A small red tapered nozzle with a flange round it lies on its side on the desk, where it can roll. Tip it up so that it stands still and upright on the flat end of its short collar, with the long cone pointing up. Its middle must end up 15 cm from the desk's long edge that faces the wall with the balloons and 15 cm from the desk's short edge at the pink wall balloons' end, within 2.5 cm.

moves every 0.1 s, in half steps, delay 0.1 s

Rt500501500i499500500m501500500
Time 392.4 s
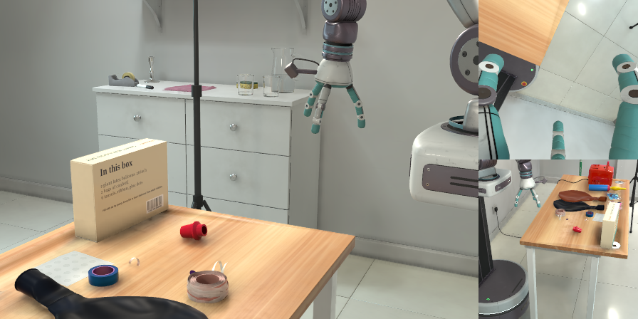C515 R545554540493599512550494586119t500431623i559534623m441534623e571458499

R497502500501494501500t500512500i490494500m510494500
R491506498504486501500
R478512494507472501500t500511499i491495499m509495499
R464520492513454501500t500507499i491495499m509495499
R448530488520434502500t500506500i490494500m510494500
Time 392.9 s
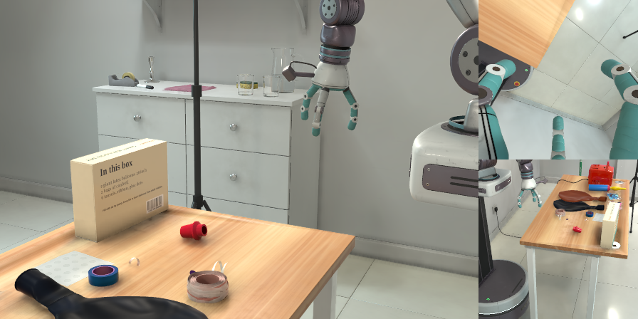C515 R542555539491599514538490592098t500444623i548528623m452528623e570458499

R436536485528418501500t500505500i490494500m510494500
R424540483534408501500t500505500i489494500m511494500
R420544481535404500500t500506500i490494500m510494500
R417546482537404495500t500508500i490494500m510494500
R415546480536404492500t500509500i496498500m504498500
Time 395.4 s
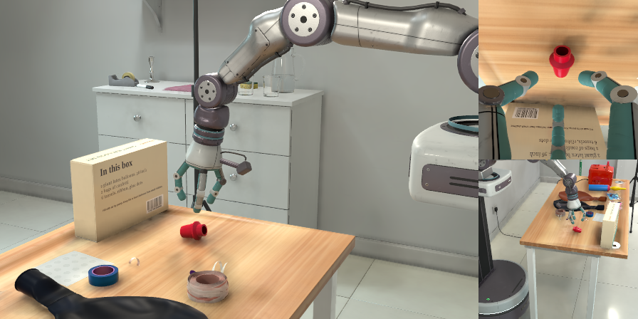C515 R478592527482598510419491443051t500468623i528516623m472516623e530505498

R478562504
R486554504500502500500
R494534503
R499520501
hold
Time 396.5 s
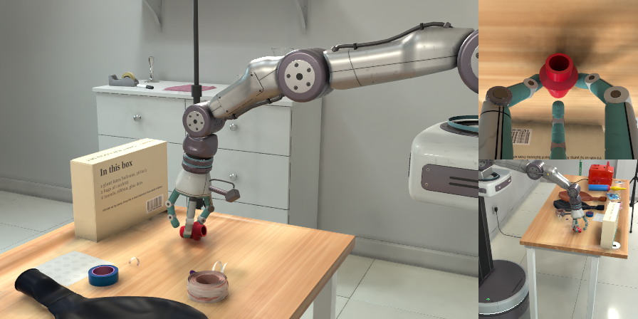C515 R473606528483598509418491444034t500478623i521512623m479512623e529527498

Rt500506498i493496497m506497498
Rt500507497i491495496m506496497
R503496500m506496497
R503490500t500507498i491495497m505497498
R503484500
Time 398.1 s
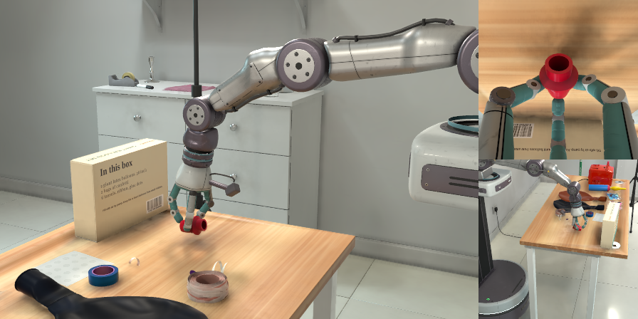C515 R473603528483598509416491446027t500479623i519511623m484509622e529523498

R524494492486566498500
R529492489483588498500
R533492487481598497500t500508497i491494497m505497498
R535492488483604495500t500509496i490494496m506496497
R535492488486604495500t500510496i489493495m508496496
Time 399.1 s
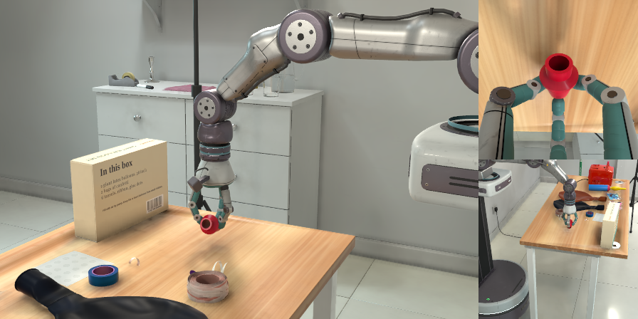C515 R488600522499600500448499586026t500480623i519511623m485509621e530511499

R533500487497604489500
R535504486498604487500
R535506486501606484500
R533508487502606483500
R533510487505604483500
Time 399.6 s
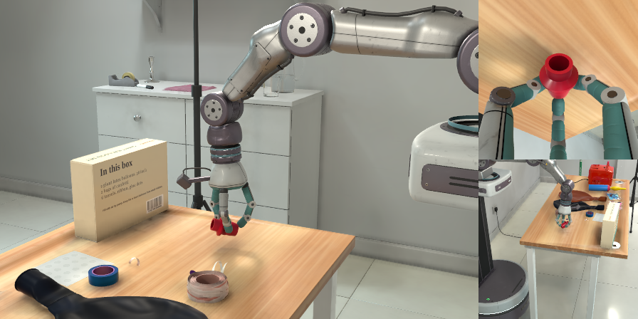C515 R496601518509600495537501593026t500480623i519511623m485509621e530509499

R532514488506594484500
R526516489506578487500
R518516492505552491500i490493495
R508510497503524497500i490492495
R503504500t500505498i495496498m503498498
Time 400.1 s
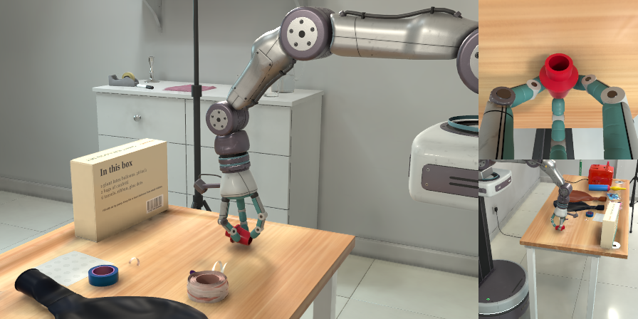C515 R502605516515599491586491551026t500480623i519511623m485509621e530510500

R501502501500500500500t500501500i500500501m501500500
Rt500498500i502501500m498501500
R503498500t500496500i503502500m496502500
Rt500490500i508505500m490506501
Rt500489500i509505500m490506501
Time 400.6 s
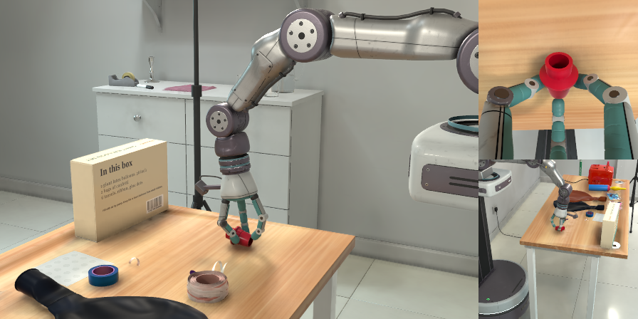C515 R502606516515598491586491550032t500477623i521512623m483510622e530511500

Rt500493500i505503500
hold
Rm498501501
hold
R501496501502500504500
R501490501503496508500
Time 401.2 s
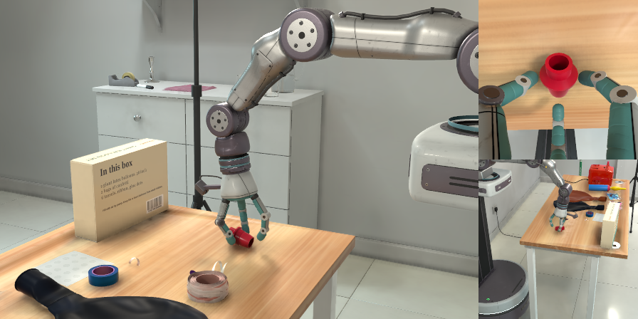C515 R502606516515599491586491550050t500468623i528516623m473516623e530511500

R501480501508490518500
R501470501516484528500
R501462501522478536500
R501456501526474540500
R503458500531470544500
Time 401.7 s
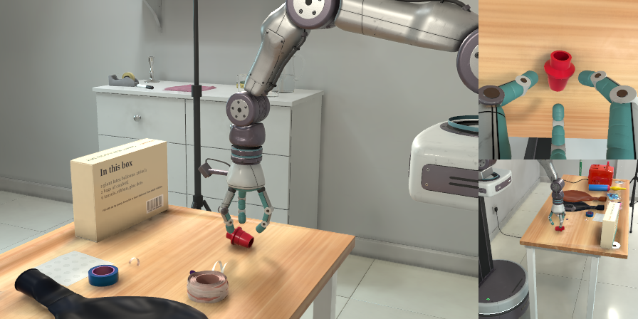C515 R502599516494600504580503561050t500468623i528516623m473516623e532498499

R504468501538464545500
R506484500543458545500
R506498500549454539500
R506512500551454533500
R506524500554456527500
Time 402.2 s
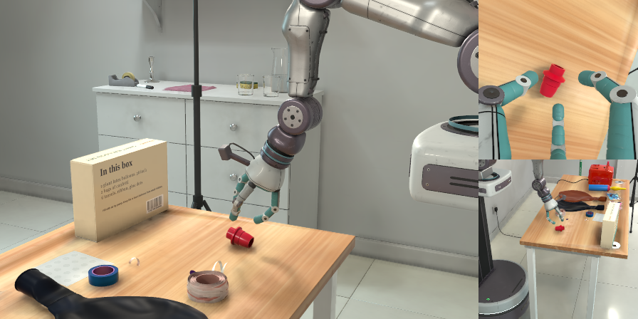C515 R501594517454584527552501585050t500468623i528516623m473516623e535489497

R507530498554462524500
R507530498551466519500
R507528498548472516500
R506524500542478513500
R506520500533484511500
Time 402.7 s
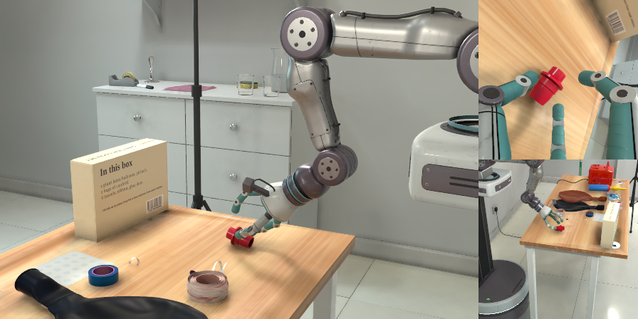C515 R502602516431559541527469591050t500468623i528516623m473516623e530510500

R504512501523490507500
R503506500513494504500
hold
hold
hold
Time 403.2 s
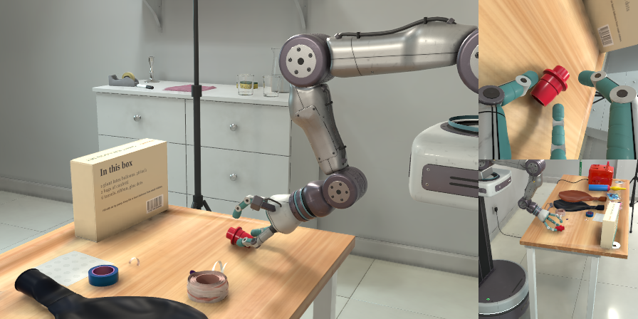C515 R502604516425550544522457587050t500468623i528516623m473516623e530521500

hold
hold
R503498503501500501500
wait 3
R503504497t500502499i497498499m503498499
R503508494t500506499i492496498m508495498
R504510493499498499500t500502500i498499500m503499500
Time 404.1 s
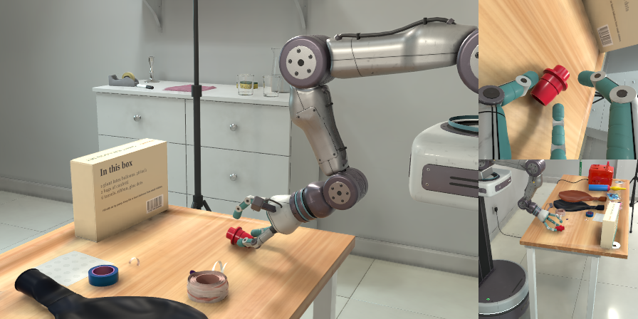C515 R502604516425550544522456587047t500469623i527515623m474515623e530522500

R504508493t500505499i495497499m506497498
R504506496t500499501i502501501m497502501
hold
hold
Rt500505500i497498500m503498500
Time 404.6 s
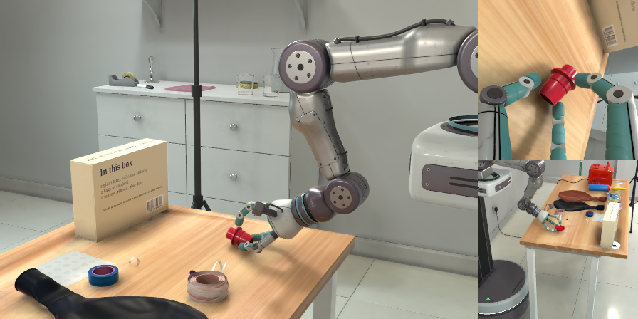C515 R503606515425550543521457588043t500471623i524514623m476514623e530524500

Ri496498500
Rt500505500
Rt500505500i496498500m504498500
Rt500505500i496498500m504498500
Rt500505500
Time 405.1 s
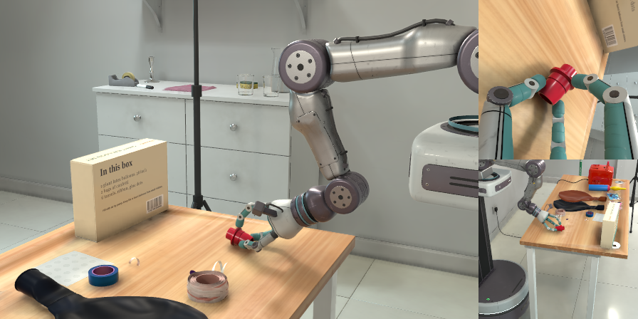C515 R503606515425550543521457588032t500478623i520512623m480511623e530524500

Rt500505500i496498500m504498500
Rt500500499i496498500m499500500
Rt500499500
Ri496498500
Rt500502499i499499499m503498499
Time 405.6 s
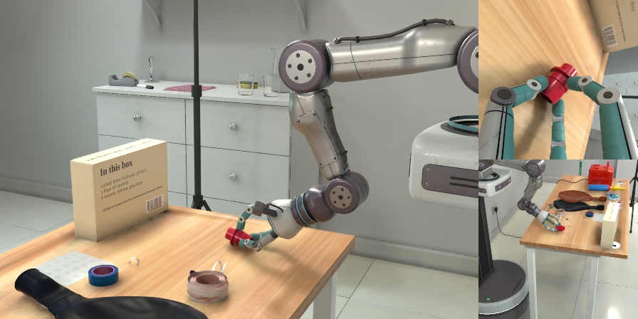C515 R503606515425550543521457588027t500480623i516509623m480511623e530524500

Rt500506498i495497497m508496497
R501498501i495497498m507496498
R501490501i495497497m507496497
R501480501i498499500m505497499
R501474501
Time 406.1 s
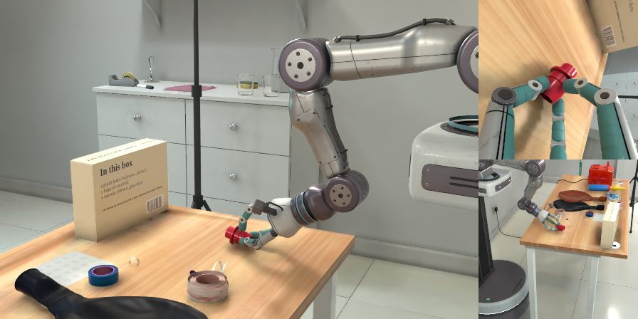C515 R503605515425550543521457588021t500481623i511506621m483510623e530523500

R501476501
R501484501m505497498
hold
hold
R503500500
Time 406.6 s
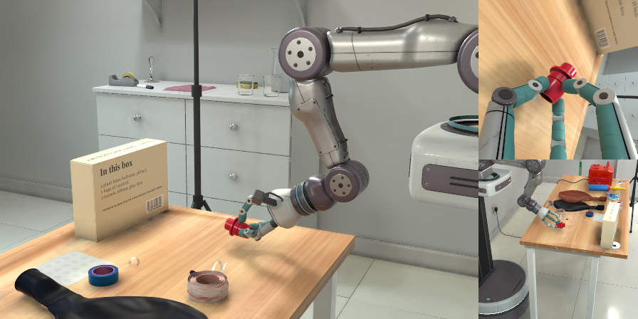C515 R503601515425550543521457588021t500481623i511506621m483510623e530519500

hold
R503498500504498498500
R504496501511492494500
R506490500525482482500
R508484500539470468500
R510480498553460459500
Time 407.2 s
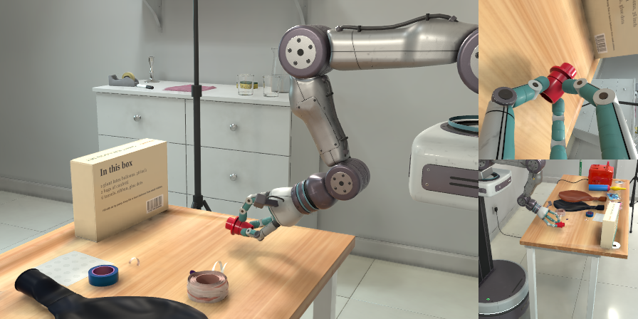C515 R503600515426552543510445583021t500481623i511506621m483510623e530518500

R511478499560452454500i500500499
R511478499561450453500t500505498i499499499m506496497
R511480499561448453500t500506497i497499498m507495496
R511482499559448453500t500507497i497498498m508495496
R511482499559446453500t500508497i496498498m509494496
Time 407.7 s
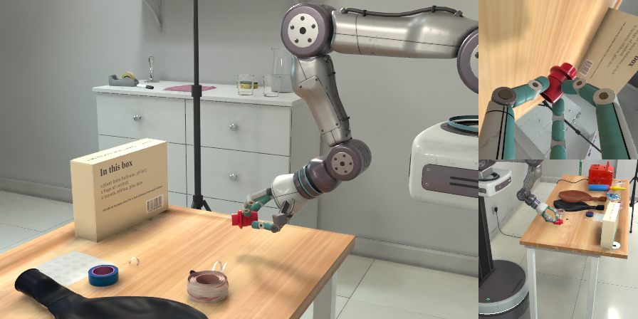C515 R506595514430558541455419538019t500481623i509505620m483510623e531509500

R513486498559444453500t500509496i496498498m510494495
R513490498557442455500
R511494499557442455500i498499499m510493495
R511494499556440456500t500508497
R513498501556440456500
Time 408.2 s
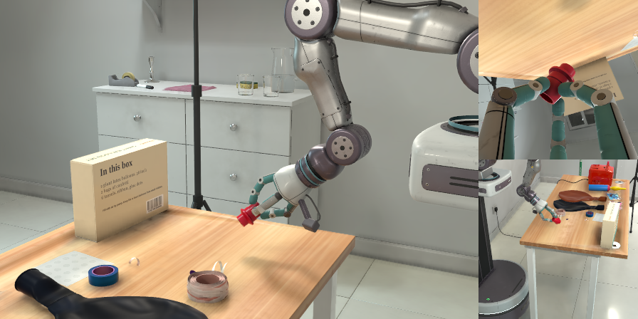C515 R508593514434565539424442469016t500482622i506504619m483510622e532502500

R513502501553438456500
R511506499553438456500
R513508498553436456500i500499500m510493496
R513510498552434458500m509493496
R513512498552434458500m509493496
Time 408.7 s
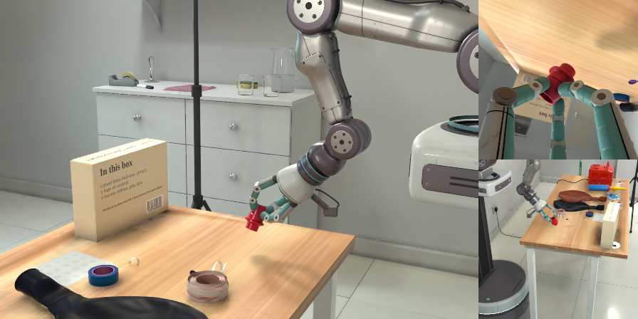C515 R511594513439571537445497416017t500482623i506504619m483510623e533499500

R511520499543442464500m509493495
R508528500533456473500m509492495
R506530500519472482500i500499500m509492495
R504524501510486492500t500507497i501500500m507493496
R504518501503496497500t500506498i503501501m505494497
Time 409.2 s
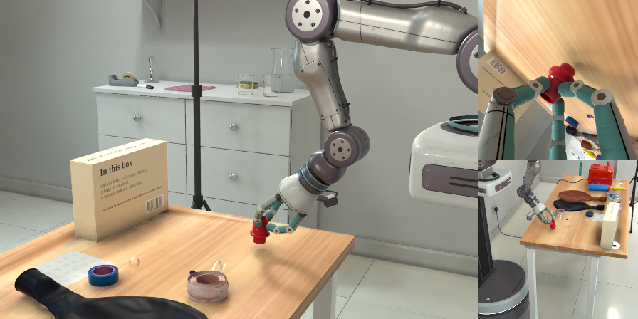C515 R513600513443574535485533407017t500482623i506504619m483510623e532503501

R501510501i503501501m505494497
Ri501501501m506494497
Rt500504499i503502502m503496499
Rm503496499
Rm503496498
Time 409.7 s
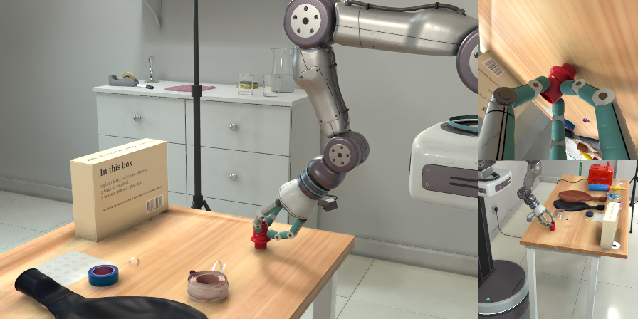C515 R513602513443574535486533407020t500481623i509505620m483510623e532505501

Rt500504498m503495498
Rt500503499m503496499
Rt500501500m501499500
Rt500499500m499501500
Rt500497500i503501500m497502500
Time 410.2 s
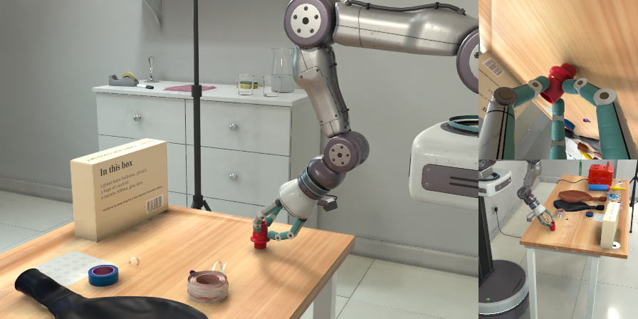C515 R513602513443574535486533407022t500481624i511506621m482510623e532505501

Rt500495500i505503500m496503500
Rt500489500i512507502m491505500
Rt500491500i512507502m494503500
Rt500495500
Ri506503501
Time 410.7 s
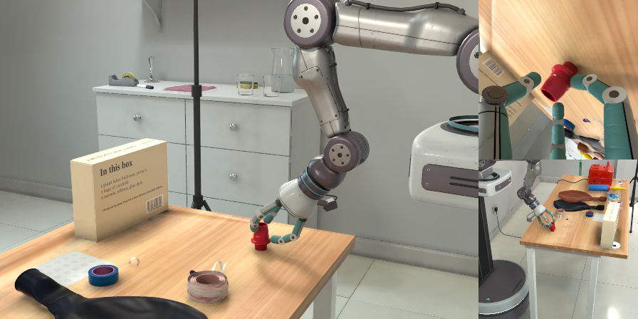C515 R513602513443574535486533407042t500471624i521512623m475515623e532505501

hold
hold
R506494500
R508486497499500499500t500495500i505503500m496502500
R512474495497500494500t500483500i515509500m486508500
R514462494495500493500t500480500i517510500m483510500
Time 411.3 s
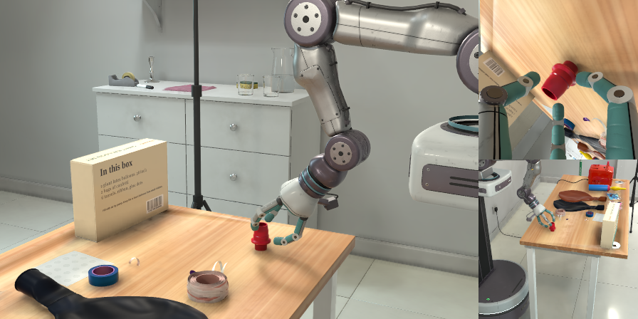C515 R513601512444575535486533407047t500470624i526515623m474515623e532504501

R514450494495500493500
R515442492495500493500t500493499
R515436492495500493500
R514434494495500493500
R510444495497500494500
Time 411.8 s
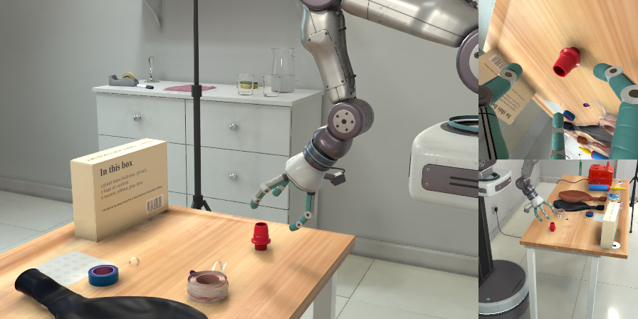C515 R517588510448579532488530405085t500450623i542524623m457525623e537488498

R508460497497500494500
R506480497
R503494500
hold
hold
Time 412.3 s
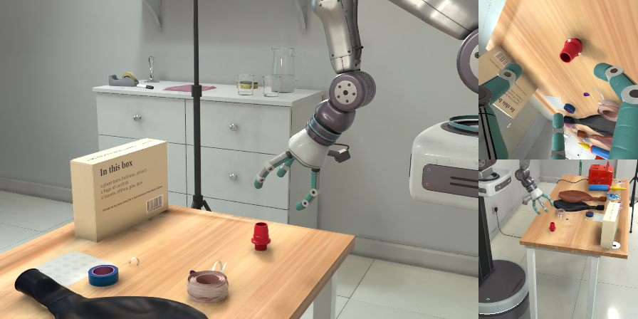C515 R519580509451582530489529405086t500450623i543525623m457525623e542477495

hold
hold
hold
hold
hold
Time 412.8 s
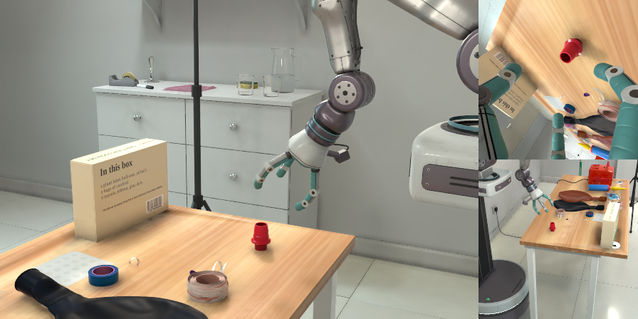C515 R518580509451582530489529405086t500450623i543525623m457525623e542477495

hold
hold
hold
hold
hold
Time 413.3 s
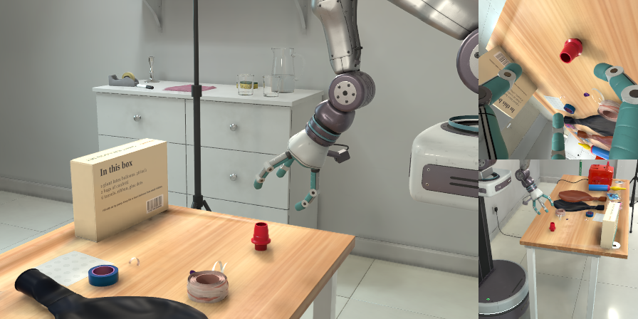C515 R518580509451582530489529405086t500450623i543525623m457525623e542477495

done
